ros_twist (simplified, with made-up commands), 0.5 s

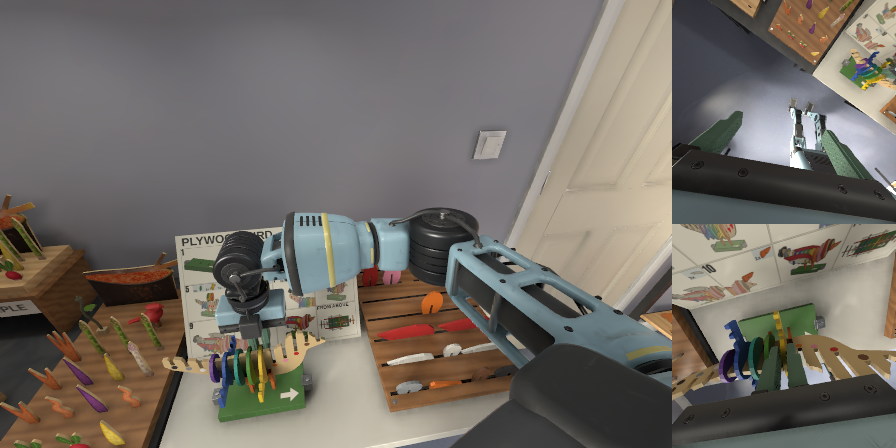R 489 -65 122, -4 1 -100, -34 -94 1, 10. L 344 304 460, 0 0 -100, 0 -100 0, 110. Base. Head -28 32. Camera 143 -43 600, 74 -40 -53, -48 -88 0

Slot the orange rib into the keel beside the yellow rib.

right_twist: {linear: {x: 0.003, y: -0.029, z: 0.116}, angular: {x: 0.00, y: 0.00, z: -0.09}}
right_gripper: {position: 0.010}
left_twist: {linear: {x: 0.000, y: 0.000, z: 0.000}, angular: {x: 0.00, y: 0.00, z: 0.00}}
left_gripper: {position: 0.110}
cmd_vel: {linear: {x: 0.000, y: 0.000}, angular: {z: 0.000}}
head: {pan: 0.00, tilt: 0.00}
